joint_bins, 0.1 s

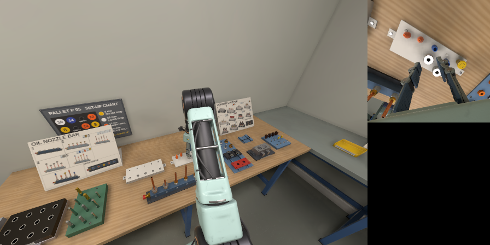R joints 12 47 -8 88 8 45 -68, 565 -169 77, 0 0 -100, 71 -70 0, 44. Torso joints 404. Base. Camera 2 102 740, 77 -31 -55, -37 -93 0

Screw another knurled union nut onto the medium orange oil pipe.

128 131 129 128 128 125 128 81 128 128 128 128
